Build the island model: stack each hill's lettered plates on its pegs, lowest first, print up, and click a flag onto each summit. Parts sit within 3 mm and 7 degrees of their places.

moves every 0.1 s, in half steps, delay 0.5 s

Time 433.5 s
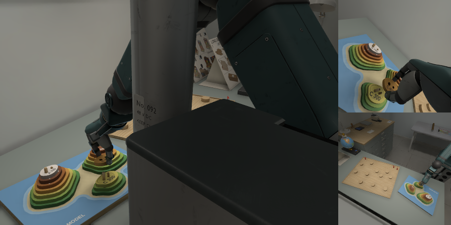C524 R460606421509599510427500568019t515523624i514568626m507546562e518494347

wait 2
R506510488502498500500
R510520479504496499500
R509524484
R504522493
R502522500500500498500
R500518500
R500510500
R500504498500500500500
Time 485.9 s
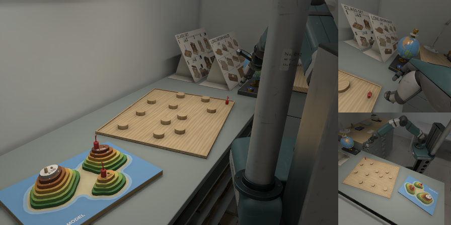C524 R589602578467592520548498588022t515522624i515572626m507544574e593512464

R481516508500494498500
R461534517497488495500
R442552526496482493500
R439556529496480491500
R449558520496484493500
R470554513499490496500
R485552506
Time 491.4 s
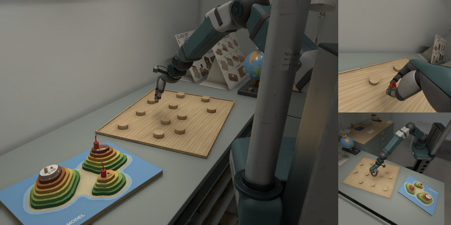C524 R488610541469595496482498598004t515531624i516556626m507545562e553513454

R419488387500478502500
R424488384500478502500
R427488381500478500500
R427488381498478500500
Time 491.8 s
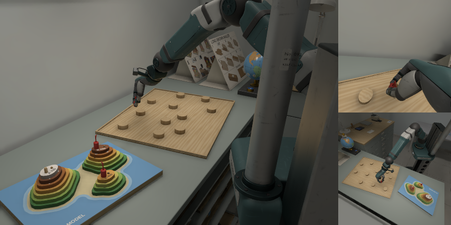C524 R468608522470595491467498595004t515531624i516556626m507545562e545511446

R429488379498478500500
R433490378500478500500
R436488375500478500500
R446488371500478500500
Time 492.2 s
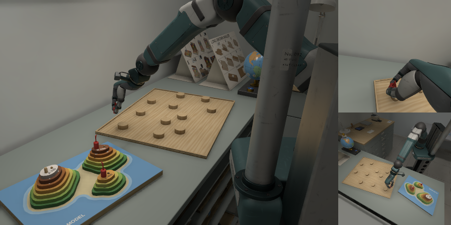C524 R452606499471595487453498588004t515531624i516556626m507545562e540507437

R455488369500478500500
R465488365500478500500
R468488364500478500500
R472488363500478500500t502509497
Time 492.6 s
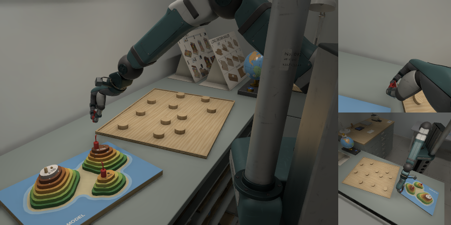C524 R439604475474595483440498580004t515531624i516556626m507545562e535504427

R474488362500478500500
R475490366500478500500
R476490376500478500500
R480492398500482500500
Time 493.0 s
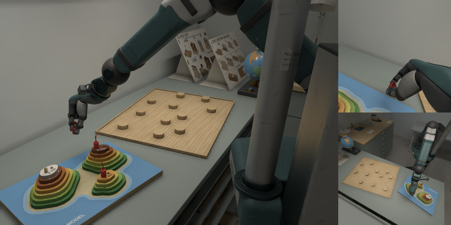C524 R431601449477595479428498570004t515531624i516556626m507545562e533501417

R486492423498488500500
R492496455498494500500
Rt500508498
R499500496
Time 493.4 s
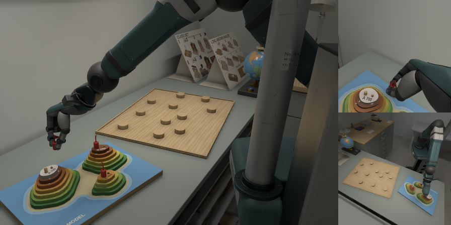C524 R426599422480595475418498557004t516532624i516556626m507545562e532499407

hold
hold
hold
hold
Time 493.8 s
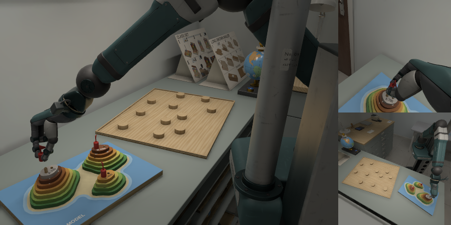C524 R424598409482595474414498551004t516532624i516556626m507545562e531498401

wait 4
R505514503
R508528506501500498500
R508532506
R503524503
R502520501
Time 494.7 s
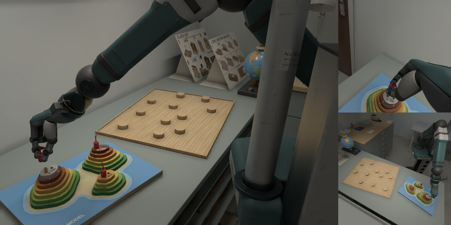C524 R424598408482595473414498551004t516532624i516556626m507545562e531498401

R500516500
R500510500
hold
hold
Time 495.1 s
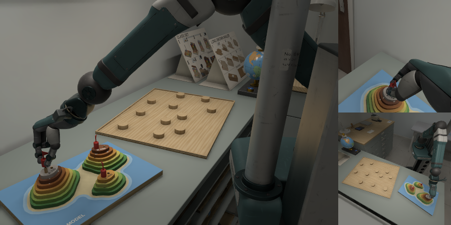C524 R425603409483595474414499551004t516532624i516556626m507545562e530500401

R500506500
R500510500
hold
hold
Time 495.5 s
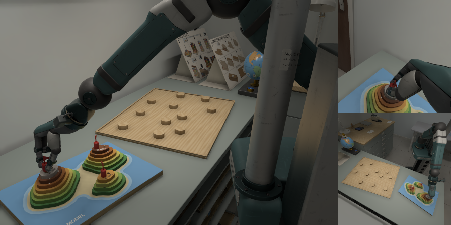C524 R425606409483595474414499551004t516531624i516556626m507545562e528501402

hold
hold
hold
Rt500504499i501496499
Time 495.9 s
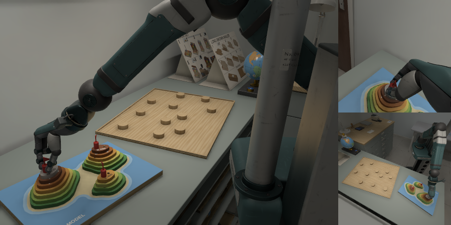C524 R425607409483595474414499551004t516531624i516556626m507545562e528502402

Rt500499500i500499500
Rt500498500i500502500
Rt500496500i499504500
Rt500494500i499510499m500500502
Rm500499507
Rt499500500i500506499m500499505
Rt500503500i500501500m499499507
Rm499500505
Rm500500505
R502492501m500500502
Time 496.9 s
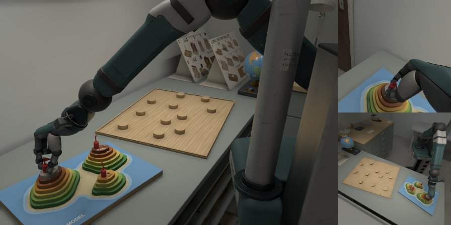C524 R425607409483595474414499551011t516527624i515560626m507545563e528502402

R505478503m500500502
R507474503
hold
hold
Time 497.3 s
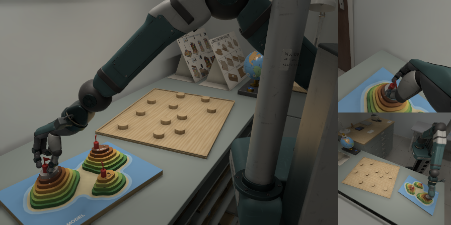C524 R425607409483595474414499551012t515527624i515566625m506543571e528502402

hold
hold
Rt500504500i500495500
hold
